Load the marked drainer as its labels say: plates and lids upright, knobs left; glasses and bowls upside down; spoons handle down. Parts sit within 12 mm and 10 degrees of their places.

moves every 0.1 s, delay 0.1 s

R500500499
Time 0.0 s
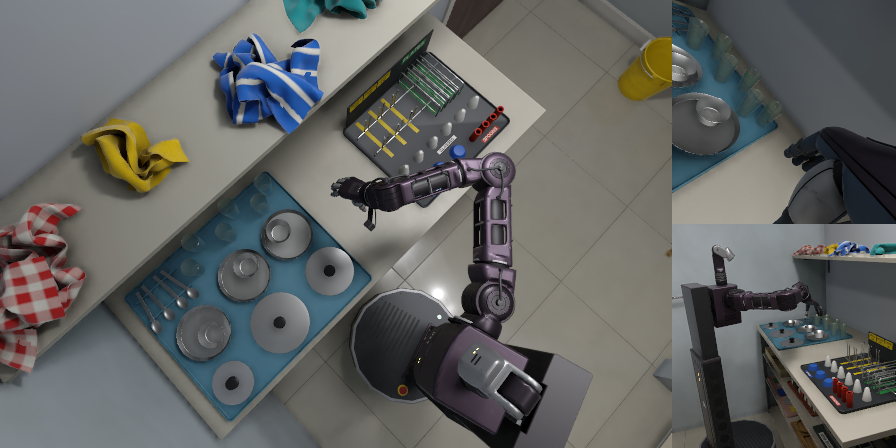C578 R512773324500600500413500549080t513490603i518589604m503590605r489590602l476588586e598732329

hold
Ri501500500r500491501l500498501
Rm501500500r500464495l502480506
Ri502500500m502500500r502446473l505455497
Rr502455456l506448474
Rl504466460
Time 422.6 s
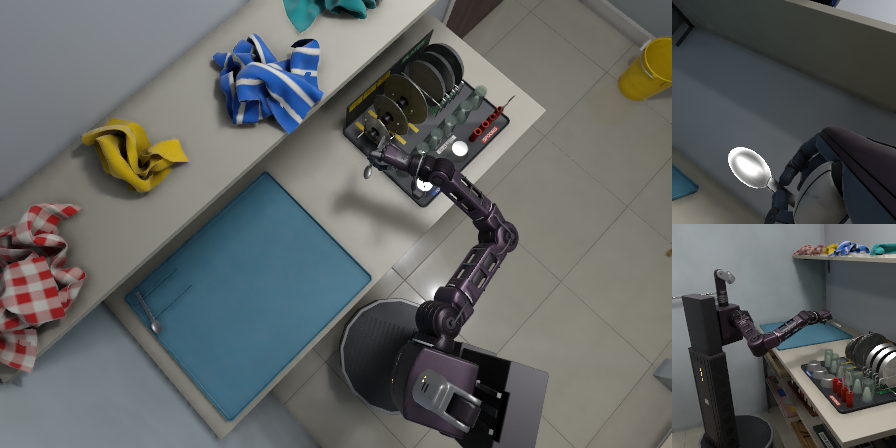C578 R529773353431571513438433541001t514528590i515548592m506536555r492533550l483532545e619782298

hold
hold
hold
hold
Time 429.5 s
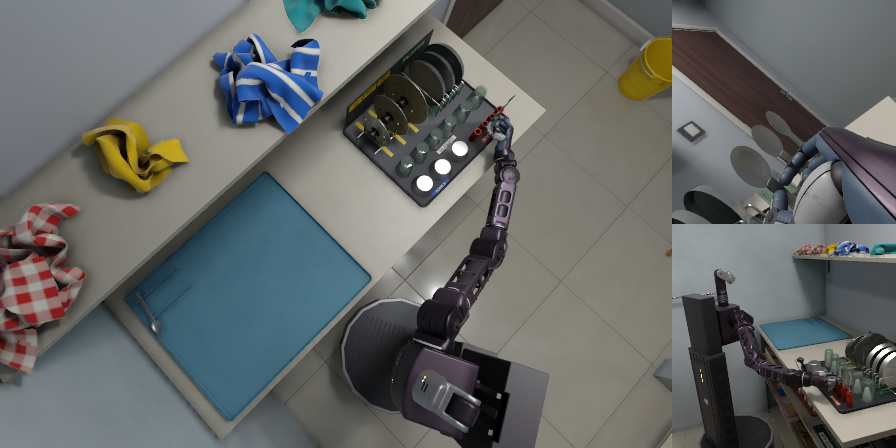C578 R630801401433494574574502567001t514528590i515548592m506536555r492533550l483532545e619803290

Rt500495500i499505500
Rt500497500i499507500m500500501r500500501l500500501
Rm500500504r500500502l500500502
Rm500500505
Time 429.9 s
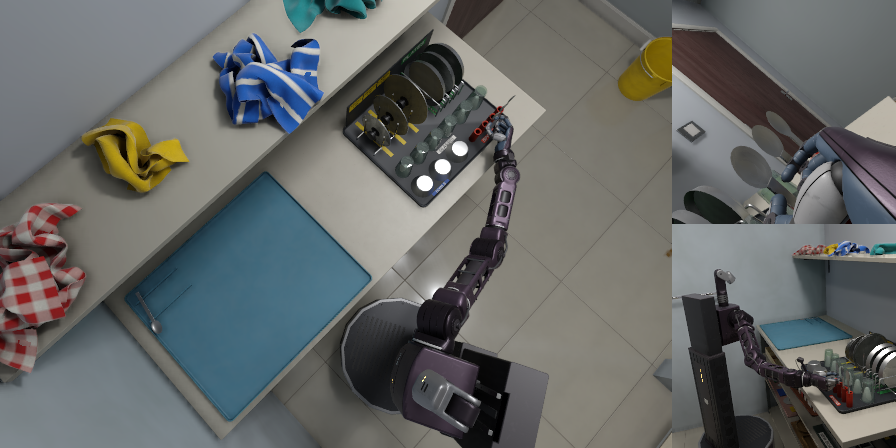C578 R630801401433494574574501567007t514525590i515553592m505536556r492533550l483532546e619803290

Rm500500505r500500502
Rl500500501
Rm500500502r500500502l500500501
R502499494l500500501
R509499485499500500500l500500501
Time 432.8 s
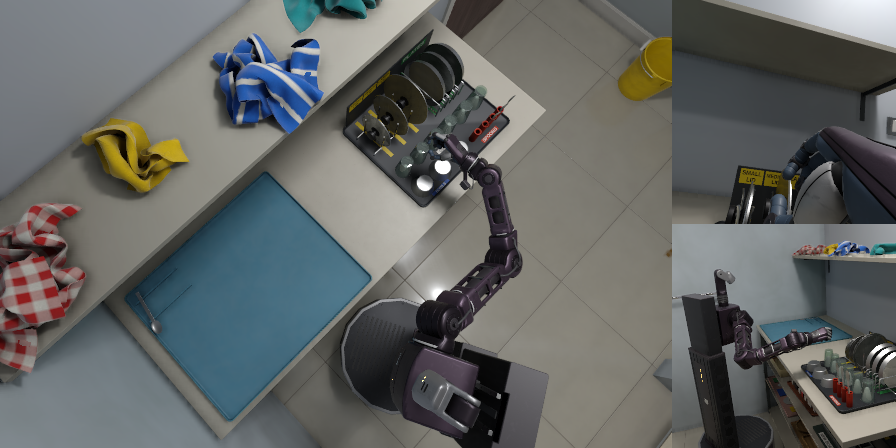C578 R570781368420556522473435571008t514525590i514555592m506536562r491533555l482533550e628797284

R447501487508488485500
R445502487507487485500
R444503487507487485500
R443504487507488486500
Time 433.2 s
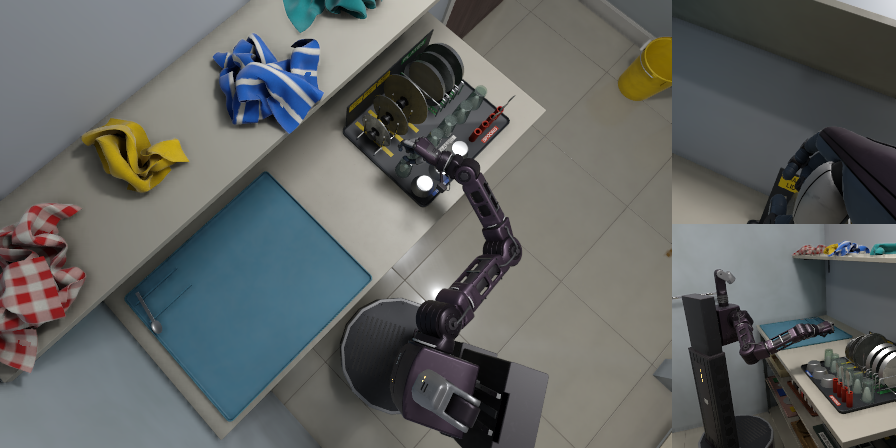C578 R549783363430570516449436557008t514525590i514555592m506536562r491533555l482533550e625791291

R442504487507488486500
R442505487507488486500
R440505487508487486500
R440506487508487486500
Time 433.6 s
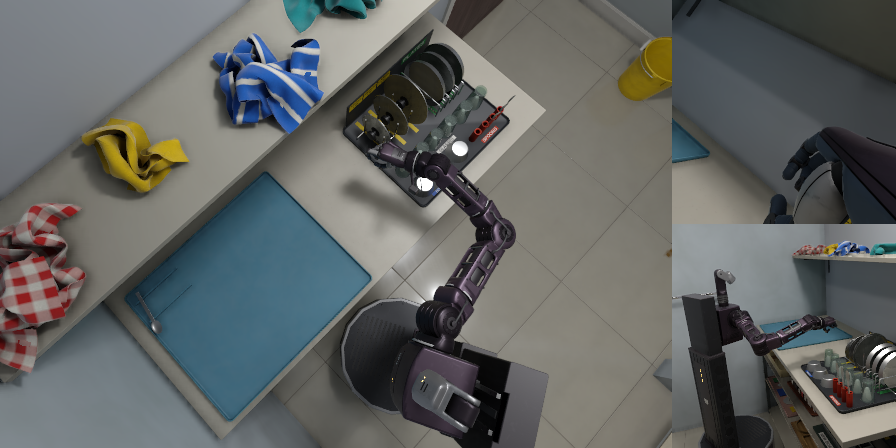C578 R530785358441580512430442543008t514525590i514555592m506536562r491533555l482533550e616781302

R440507487507488486500
R441507487507489486500
R440507487507488487500
R440508487507488487500
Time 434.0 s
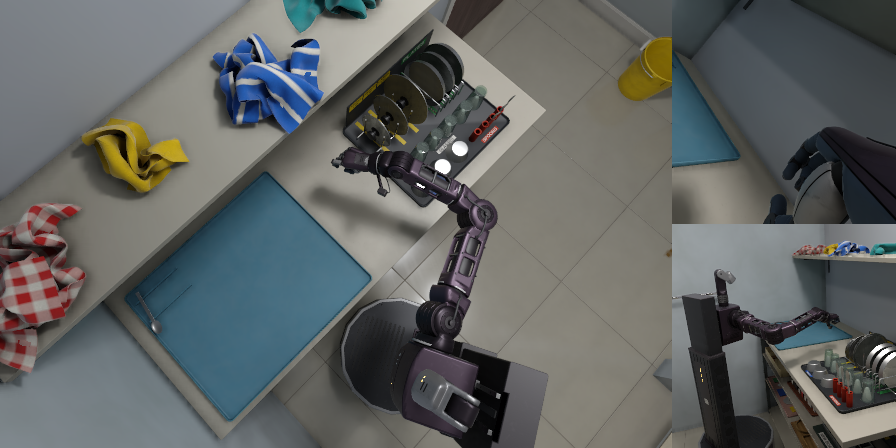C578 R504788353458590512413456521008t514525590i514555592m506536562r491533555l482533550e600772313

R440508487507488487500
R441508487507488488500
R441509487506488488500e435484502
R441509487506489488500e431484496
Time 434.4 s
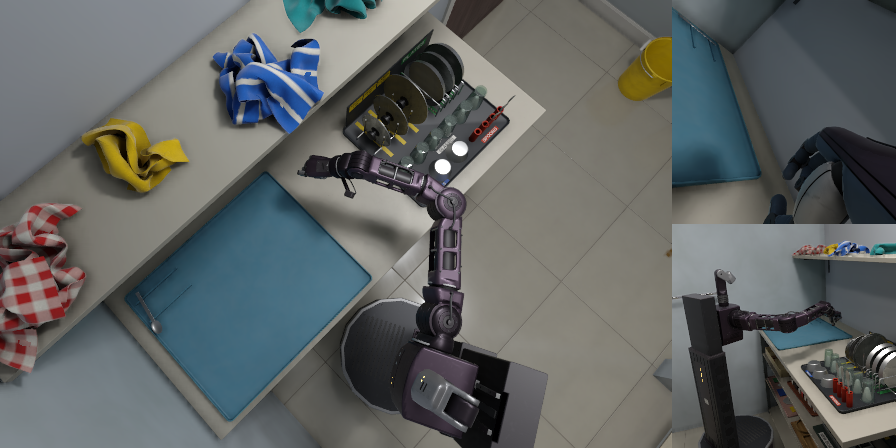C578 R483791349470594514405469505008t514525590i514555592m506536562r491533555l482533550e576765318

R444508487507489488500
R448507488507490489500
R457506489505491491500
R468505492504494494500
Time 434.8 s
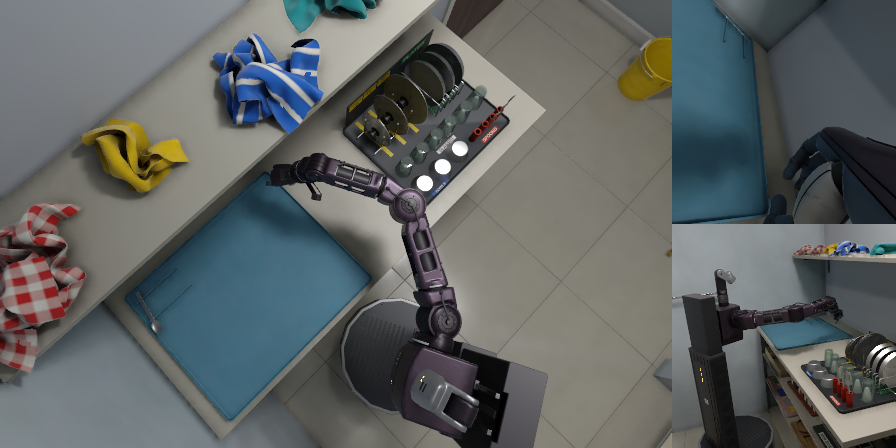C578 R458796344486597519402488485008t514525590i514555592m506536562r491533555l482533550e548760315

R481502495502496497500
R492500497
R499499499501500500500
R501499499
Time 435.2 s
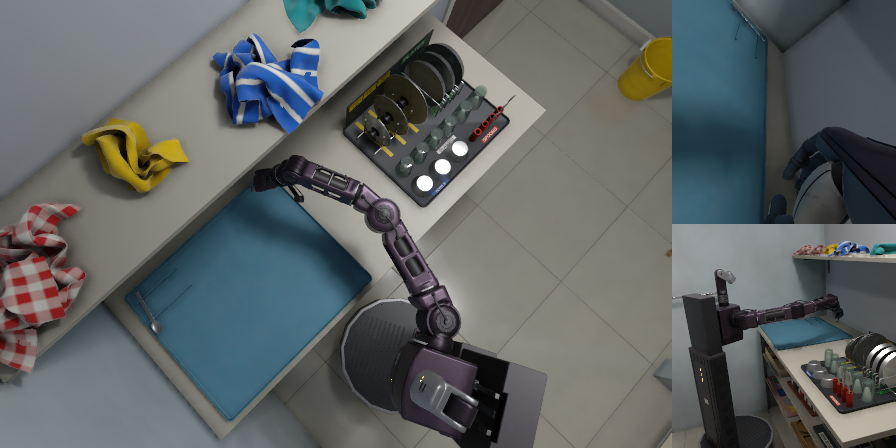C578 R449798342490597521402495478008t514525590i514555592m506536562r491533555l482533550e534760309

hold
B501501501
B505505507
B513513518
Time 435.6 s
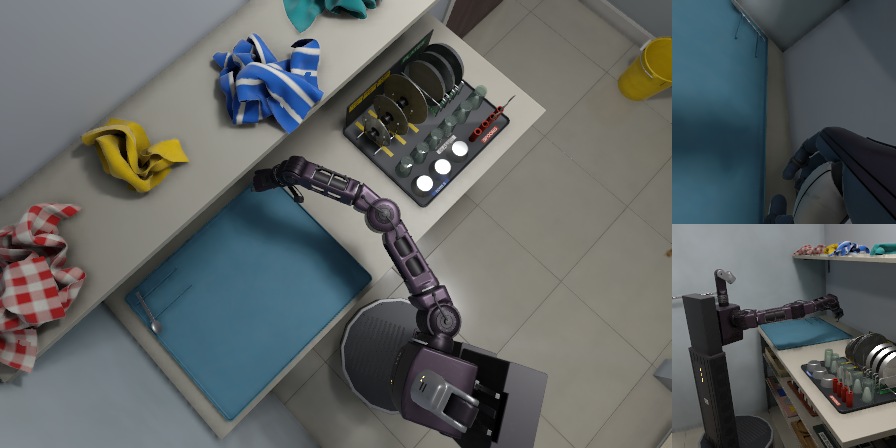C578 R449798342490597522402495479008t514525590i514555592m506536562r491533555l482533550e534760309

B522524531
B530533543
B535539552
B539544559
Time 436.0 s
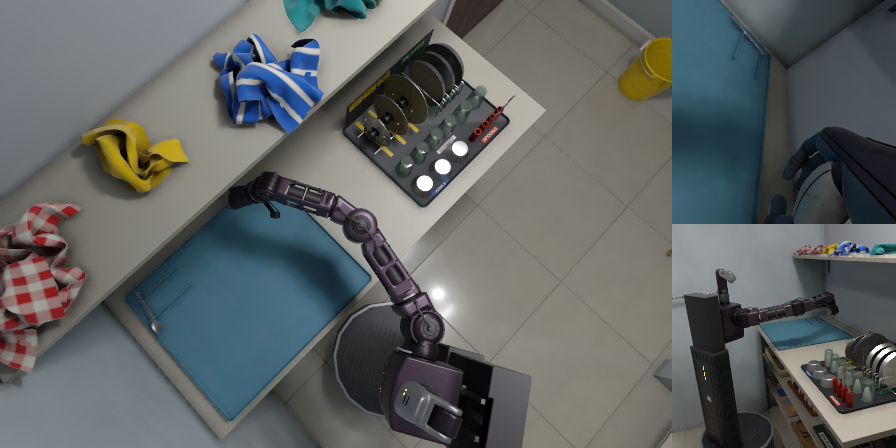C578 R426797324488597521405495470008t514525590i514555592m506536562r491533555l482533550e513760299

B540547561
B540546560
B538544558
B534539551
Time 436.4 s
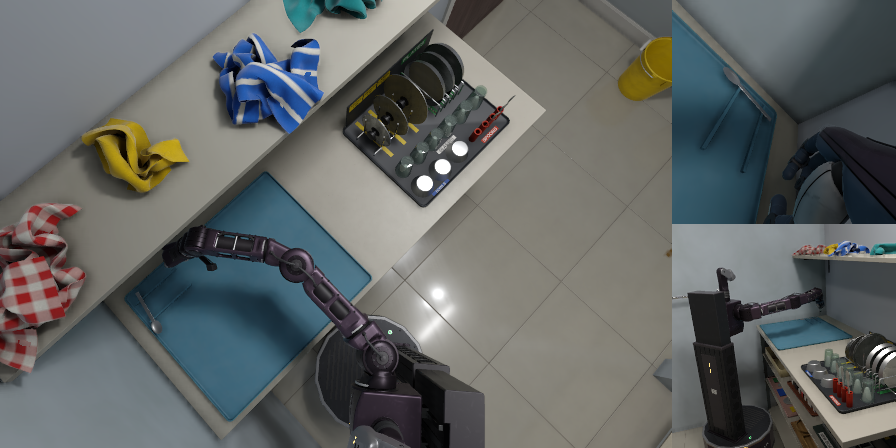C578 R387798287485597519411495455008t514525590i514555592m506536562r491533555l482533550e473760272

B529533543
B521523531
B513514520
hold
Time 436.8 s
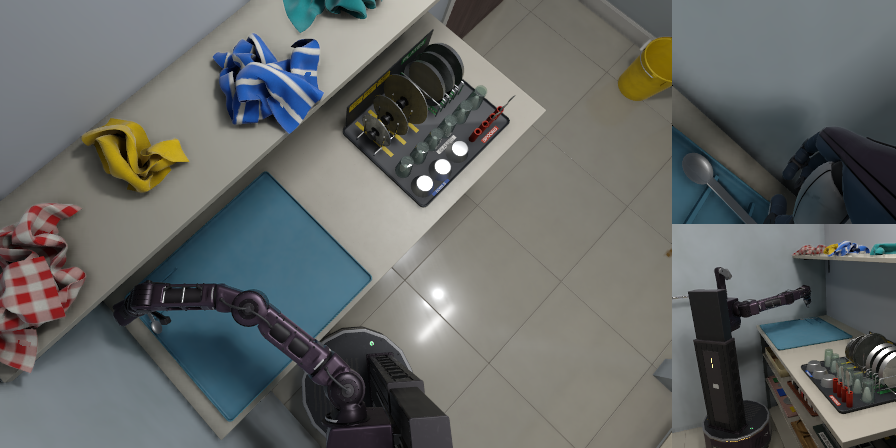C578 R356798244482597517419495442008t514525590i514555592m506536562r491533555l482533550e448760248

hold
R504507502 B500500500
R504516501
R504524500
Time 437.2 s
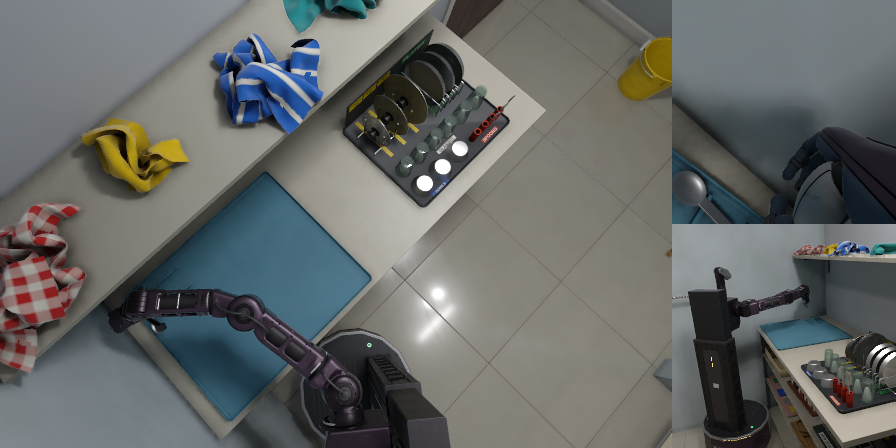C578 R355797242482597516419495441008t514525590i514555592m506536562r491533555l482533550e446760246

R505526503
R506523505500501501500
R505516503
R504509500
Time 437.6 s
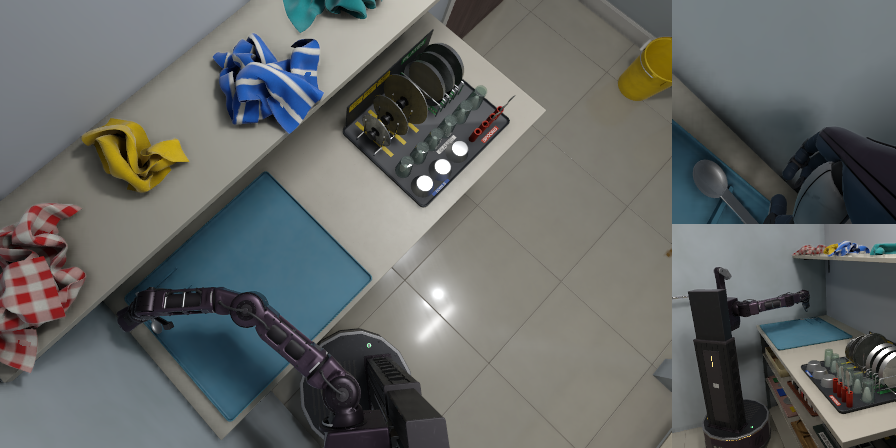C578 R356807242482597517419495441008t514525590i514555592m506536562r491533555l482533550e448765249

R502502499
hold
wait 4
R502500499
R503500500
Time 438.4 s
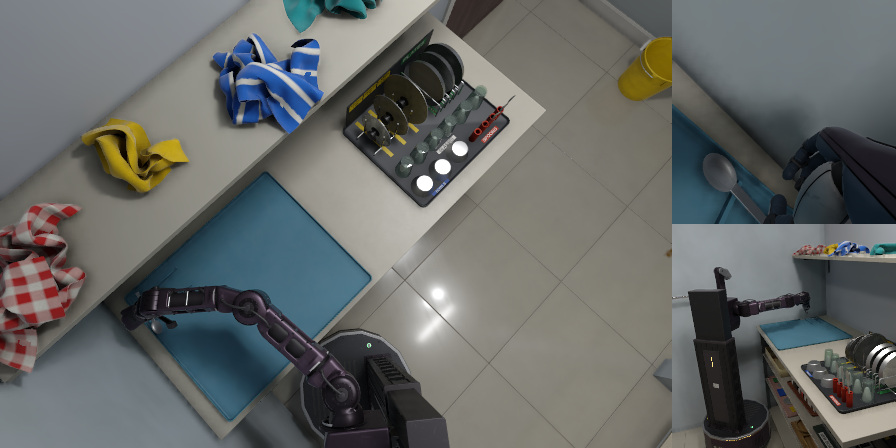C578 R357810243481597517419494442008t514525590i514555592m506536562r491533555l482533550e449766249

hold
hold
hold
R500507498
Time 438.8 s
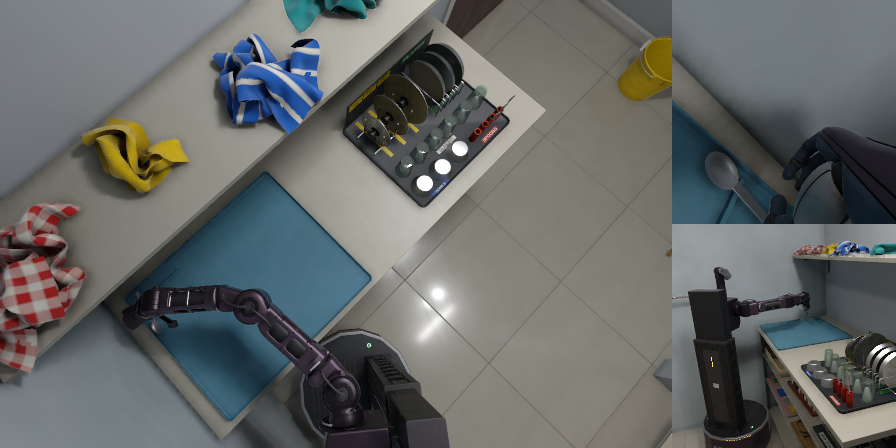C578 R357811243481597517419494442008t514525590i514555592m506536562r491533555l482533550e449766250

R500517497
R499525497500499499500
R499526497
R500522498
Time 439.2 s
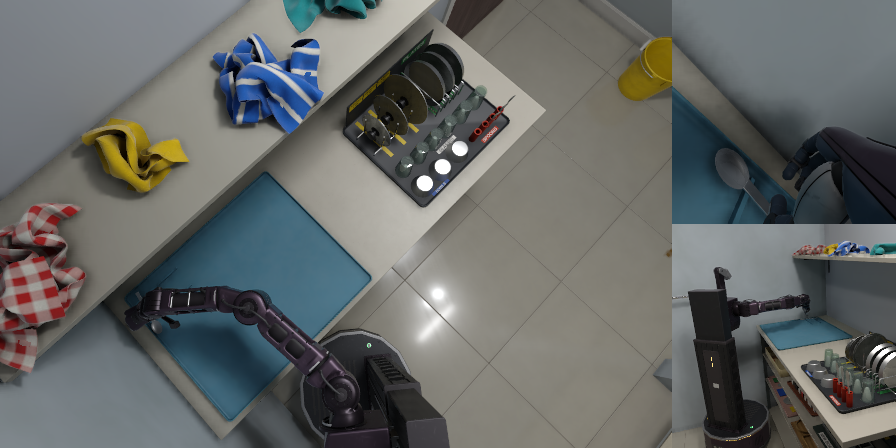C578 R357815243482597517419495441008t514525590i514555592m506536562r491533555l482533550e448769249

R501516498
R502508499
R501503499
hold
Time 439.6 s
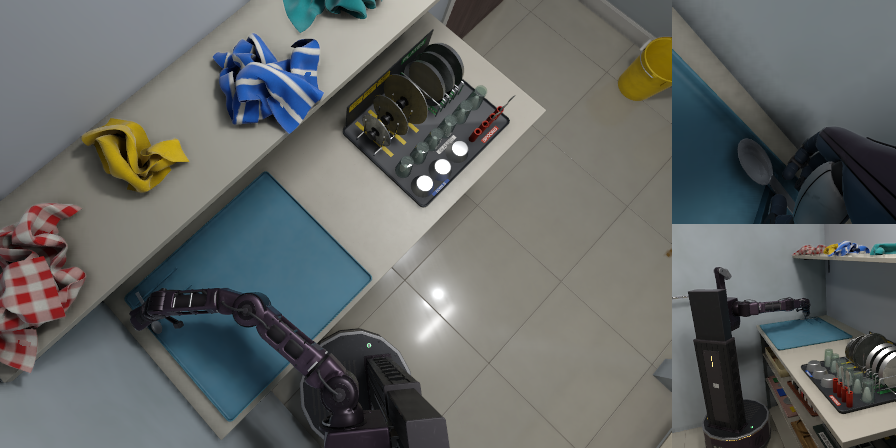C578 R356824242482597516419495441008t514525590i514555592m506536562r491533555l482533550e447773248

hold
Rt501504501i501495500
hold
R501500499i500495500
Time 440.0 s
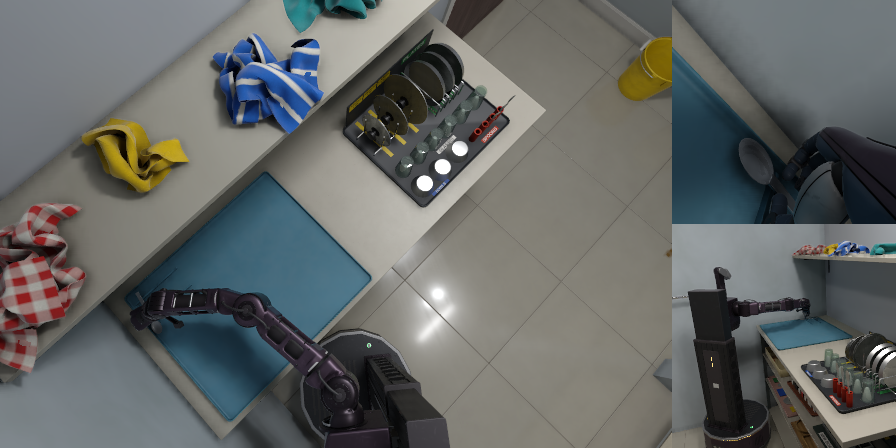C578 R356824242482597516419495441005t514526590i515553592m506536562r491533555l482533550e447773248

Rt500502501i500495500
Ri500495500
Ri501495500
Rt500499499i500498498
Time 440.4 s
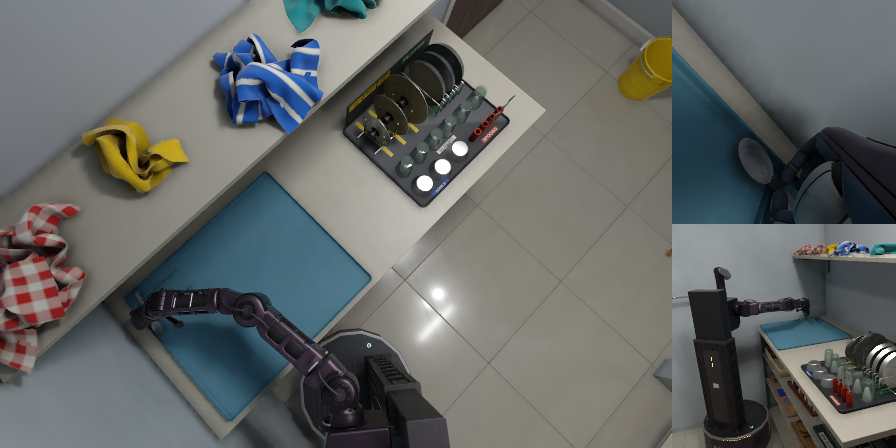C578 R356824242482597516419495441001t514528590i515548593m506536562r491533555l482533550e447773248

Rt501502498i501496497m500500498r500500498l500501498
Ri501497497m500500497l501500498
Rt501504499i501495498r500500497l501500498
Rm500500497l501500498
Rm500500497r500500498
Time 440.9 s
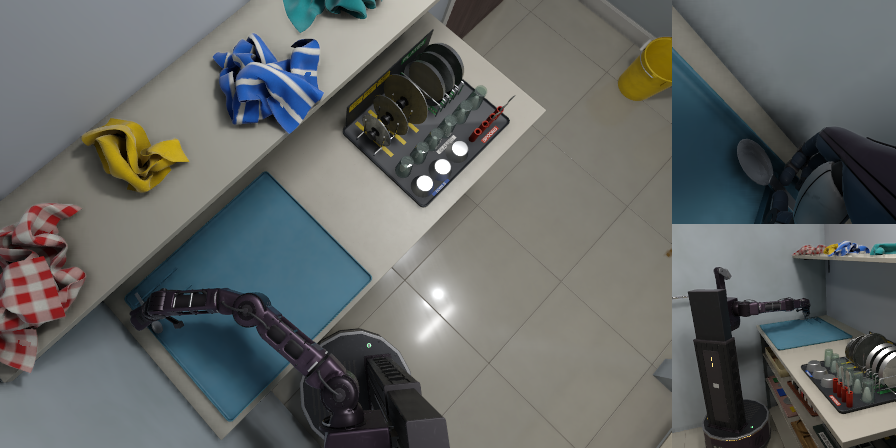C578 R356824242482597516419495441001t515528589i516547591m506536559r491533553l482533548e447773248

Rr500500498l500500498
hold
Rm500500498r500500498l501499499
hold
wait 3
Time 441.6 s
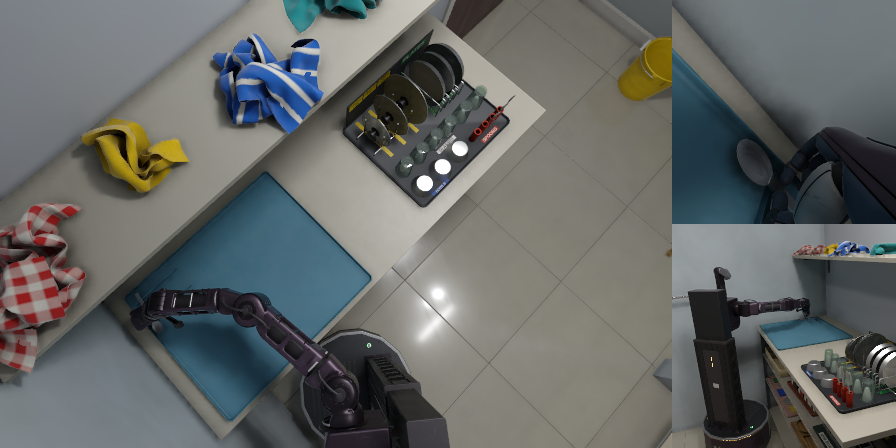C578 R356824242482597516419495441001t515528590i516547592m506536555r492533550l483532545e447773248

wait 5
R501489500e500491501
R503476501500501501500
R510462504498502503500
R519457508496504504500
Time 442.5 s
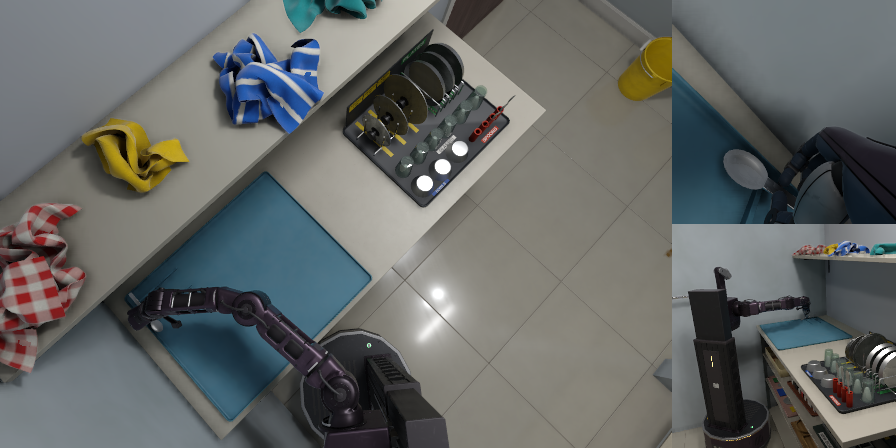C578 R357818243481597516419494442001t515527590i516547592m506536555r492533550l483532545e448770249

R531458515493507506500
R540463520491509508500
R546466523490511509500
R547468524489511510500
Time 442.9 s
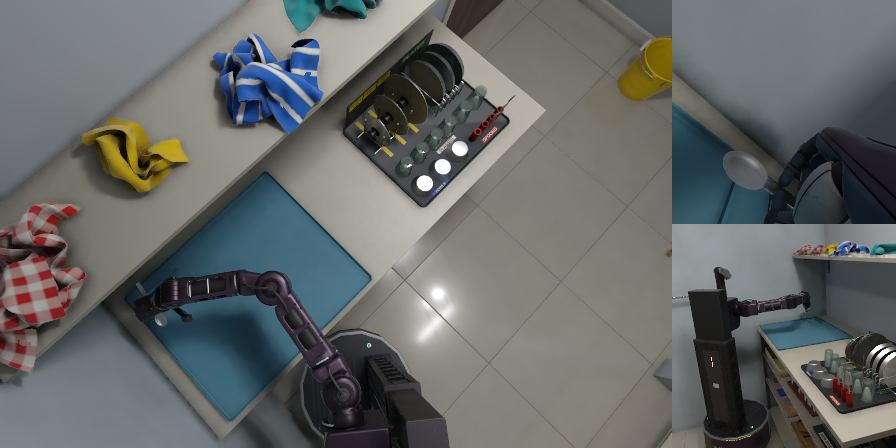C578 R369803249474596509415482451001t515527590i516547592m506536555r492533550l483532545e462764262

R547469525489511510500
R546470526489511510500
R546471527489511510500
R547472527489512510500
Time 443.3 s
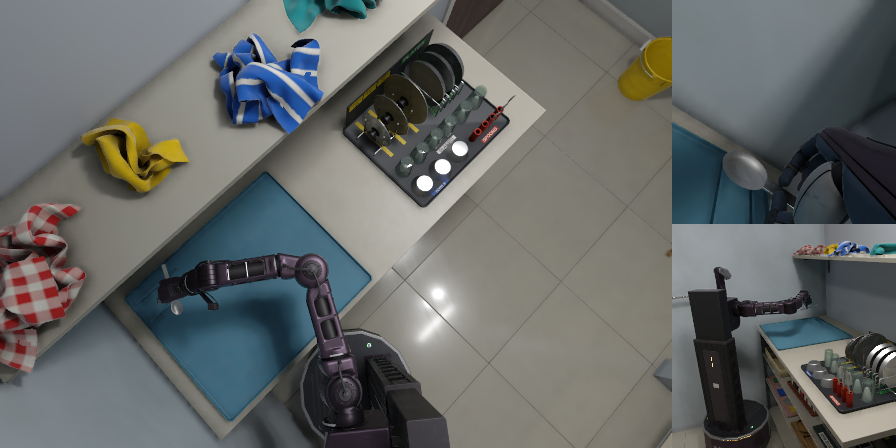C578 R387790259461592500412463469001t515527590i516547592m506536555r492533550l483532545e486767272

R547473528489512510500e554517504
R546474529489512510500e550520500
R545477531488512511500e548522496
R543480531488513511500
